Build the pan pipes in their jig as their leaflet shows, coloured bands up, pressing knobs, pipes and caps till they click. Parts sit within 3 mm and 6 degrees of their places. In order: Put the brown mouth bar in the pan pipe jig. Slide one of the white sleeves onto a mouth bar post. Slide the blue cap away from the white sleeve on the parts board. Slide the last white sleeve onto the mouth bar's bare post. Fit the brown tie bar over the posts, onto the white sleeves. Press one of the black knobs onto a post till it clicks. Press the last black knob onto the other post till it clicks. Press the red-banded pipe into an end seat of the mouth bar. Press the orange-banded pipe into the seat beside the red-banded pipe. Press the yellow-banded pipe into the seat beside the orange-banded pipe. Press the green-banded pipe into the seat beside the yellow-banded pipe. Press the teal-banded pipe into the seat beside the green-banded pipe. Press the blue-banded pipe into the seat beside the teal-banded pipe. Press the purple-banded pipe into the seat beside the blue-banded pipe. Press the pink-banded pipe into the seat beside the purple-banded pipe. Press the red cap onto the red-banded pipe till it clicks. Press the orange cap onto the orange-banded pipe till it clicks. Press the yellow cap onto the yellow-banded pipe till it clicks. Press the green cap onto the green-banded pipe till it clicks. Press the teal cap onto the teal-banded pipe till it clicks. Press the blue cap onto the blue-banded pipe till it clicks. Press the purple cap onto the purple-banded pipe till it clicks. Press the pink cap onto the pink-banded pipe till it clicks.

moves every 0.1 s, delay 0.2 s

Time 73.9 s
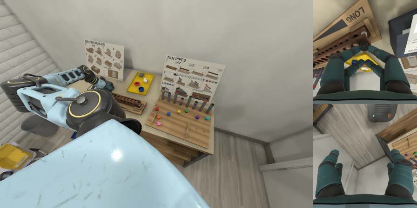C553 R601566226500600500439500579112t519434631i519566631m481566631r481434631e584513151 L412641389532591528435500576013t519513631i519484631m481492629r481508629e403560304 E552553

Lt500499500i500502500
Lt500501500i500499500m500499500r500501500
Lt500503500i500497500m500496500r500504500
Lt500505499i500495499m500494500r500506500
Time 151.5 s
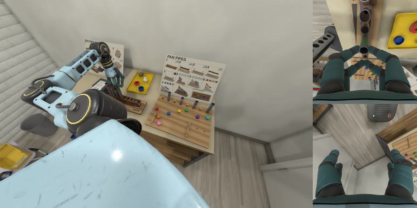C553 R601564226500600500439500579112t519434631i519566631m481566631r481434631e584513151 L439617375519598490533504594013t519513630i519483631m481494627r481504627e406568308 E552553

L500500499
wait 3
L500506499
L500513499
L500519499
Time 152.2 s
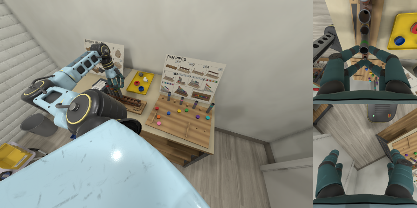C553 R601564226500600500439500579112t519434631i519566631m481566631r481434631e584513151 L440618375519598490533504594013t519513630i519483631m481494627r481504627e406568308 E552553

L500522499
L500522498e501506499
L500520498
L500517498501500500500
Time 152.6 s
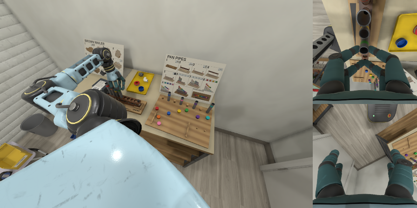C553 R601564226500600500439500579112t519434631i519566631m481566631r481434631e584513151 L440625375519598489533504594013t519513630i519483631m481494627r481504627e407569308 E552553

L500514498
L500511498
L500510499
Lt500474486m500527480r500473480
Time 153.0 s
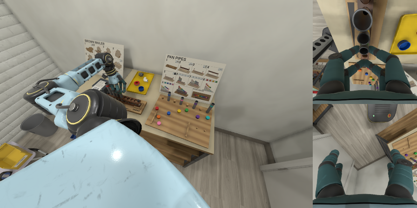C553 R601564226500600500439500579112t519434631i519566631m481566631r481434631e584513152 L440629375518598490533503594013t518513630i519484631m481494627r481504627e407570308 E552553

Lt500473485i500540473m500528479r500472479
hold
Lt500479490i500533481m500523485r500477485
L499505500t500493498i500513496m500508496r500492496
L498502500t500501500i500499500m500499500r500501500
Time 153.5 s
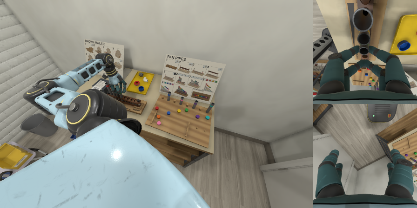C553 R601564226500600500439500579112t519434631i519566631m481566631r481434631e584513152 L440629376517598491533503594013t518513629i519484631m481494627r481504627e406569309 E552553

L498500500t500504500i500497500m500497500r500503500
L499499499t500505500i500496500m500495500r500505500
L500497499t500511501i500491500m500488502r500514502
L500494498t500509501m500486503r500515503
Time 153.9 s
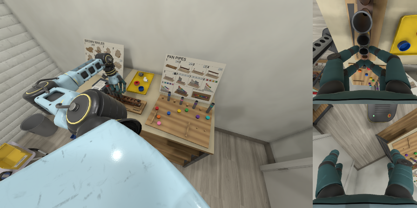C553 R601564226500600500439500579112t519434631i519566631m481566631r481434631e584513151 L440629375518598490533503594019t518516630i519480631m481491628r481507628e407569308 E552553

L500486498t500506501i500496500m500488503r500514503
L503478498m500492502e500499500
L515475497i500501500r500505501e501499502
L532476495500499500500e503499507
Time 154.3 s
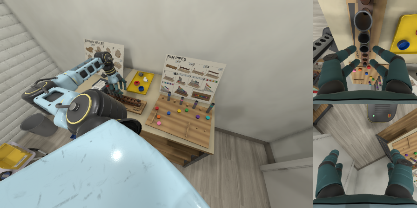C553 R601564226500600500439500579112t519434631i519566631m481566631r481434631e584513151 L440627375518598490533503594035t518525631i519473631m481479630r481521630e406569308 E552553

L552482492500496499500i500501500r500502500e506498513
L569487491500493499500m500499500e509497519
L578492489500491498500e512495524
L582496488500489498500e516493529
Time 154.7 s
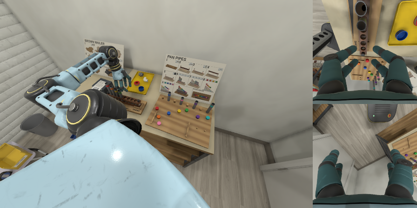C553 R601564226500600500439500579112t519434631i519566631m481566631r481434631e584513151 L456619373519598491529503596035t518525631i519474631m481476631r481525631e408568311 E552553

L582498487500488497500
L582500487500486496500
L582501487500485496500
L582502487500485496500
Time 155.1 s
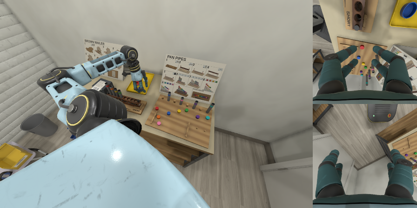C553 R601564226500600500439500579112t519434631i519566631m481566631r481434631e584513151 L481618370521598494518502598034t518525631i519475631m481475631r481525631e412566319 E552553

L582503487501485496500
L582505487501484496500
L582505487501484496500e562472537
L583506487501484496500e569478531
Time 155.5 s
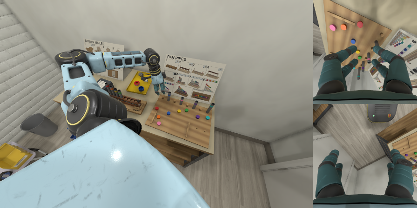C553 R601564226500600500439500579112t519434631i519566631m481566631r481434631e584513151 L514619366525597500497501600034t518525631i519475631m481475631r481525631e430553338 E552553

L583506486501485496500e574482524
L583507486501486496500
L583507487501487497500
L583507487502488497500
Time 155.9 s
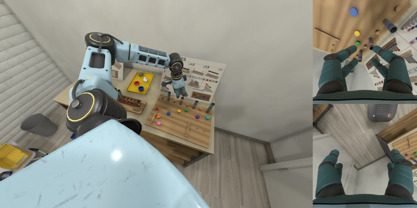C553 R601564226500600500439500579112t519434631i519566631m481566631r481434631e583513151 L542622362527596505478501598034t518525631i519475631m481475631r481525631e456545347 E552553

L583507487502489497500
L582508488502490497500
L580509488501493497500
L575510489501496498500
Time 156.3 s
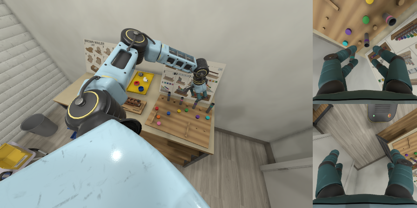C553 R601564226500600500439500579112t519434631i519566631m481566631r481434631e583513151 L568624358527596509467500594034t518525631i519475631m481475631r481525631e477545347 E552553

L559509491
L541507493
L522504496
hold
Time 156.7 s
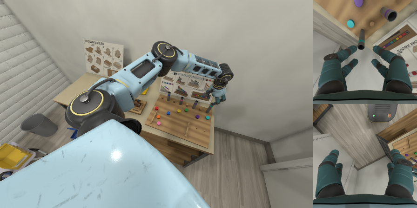C553 R600564226500600500439500579112t519434631i519566631m481566631r481434631e582513151 L593628354527596511462500593034t518525631i519475631m481475631r481525631e506553335 E552553

hold
hold
hold
hold
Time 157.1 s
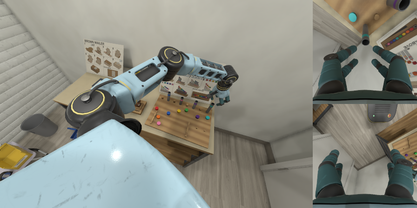C553 R600564226500600500439500579112t519434631i519566631m481566631r481434631e583513151 L596629354528595512462500593034t518525631i519475631m481475631r481525631e508554334 E552553

hold
L499510500500500499500t500498499i500504499m500504499r500496499
L499519501t500489497i500517495m500517495r500484495
L498521500t500497500i500506499m500506499r500494499
L498515500t500488497i500518494m500518494r500482494
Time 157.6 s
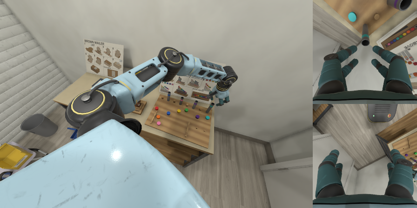C553 R600564226500600500439500579112t519434631i519566631m481566631r481434631e583513151 L596632354529595512462500593027t518522630i519479630m481479630r481521630e509556333 E552553

L499508500t500503502i500494503m500494503r500506503
Lt500503502i500493503
Lt500505502i500490503m500489503
Li500495501m500494501
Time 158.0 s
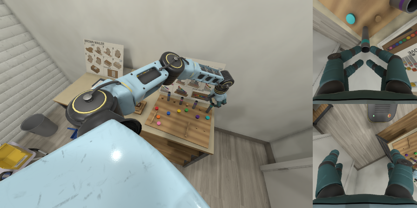C553 R600564226500600500439500579112t519434631i519566631m481566631r481434631e583513151 L596636354529595512462500592022t518520631i519482630m481484630r481516630e509558332 E552553

Lt500501500i500499500
Lt500494500i500507500m500505500r500495500
L498499500t500489500i500512500m500510500
L498500500t500494500i500506500m500505500r500494500
Lt500497500i500503500m500505500r500494500
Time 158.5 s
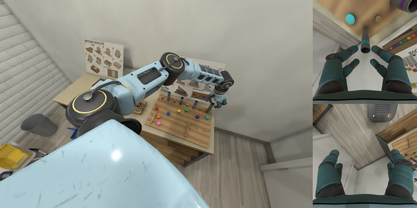C553 R600564226500600500439500579112t519434631i519566631m481566631r481434631e583513151 L596636354529595512462500592023t518519631i519480631m481481631r481519631e509558332 E552553

Lt500500499i500501499m500504500r500495500
Lt500487495i500519492m500515494r500485494
Lt500477489i500533482m500528484r500473484
L498498500t500473486i500538477m500531479r500470479
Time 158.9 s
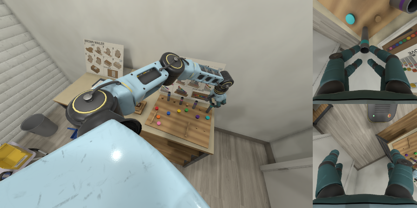C553 R600564226500600500439500579112t519434631i519566631m481566631r481434631e583513151 L596636355529595512462500592018t518516632i519483632m481487631r481514631e509558332 E552553

L498495500t500476487i500536478m500523484r500477484
L498485500t500478489i500535480m500521486r500479486
L497473500i500534480r500480487
L489458501t500479490
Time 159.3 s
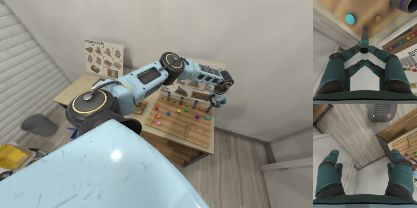C553 R600564226500600500439500579112t519434631i519566631m481566631r481434631e583513151 L596635354529595512462500593014t518514630i519484631m481495628r481505628e509557333 E552553

L477448503500502500500
L458448506500505500500e454465526
L442455509499508500500e439468527
L429466511499510500500
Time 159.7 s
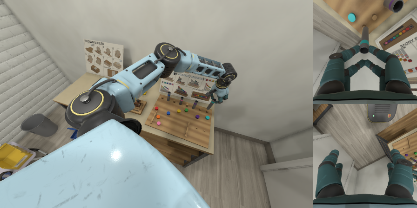C553 R600564226500600500439500579112t519434631i519566631m481566631r481434631e583513151 L591621355529595512463500593014t518514630i519484631m481495628r481505628e499547340 E552553

L423474512499511500500
L421482512498513501500
L420487511498514501500
L420491511498515501500
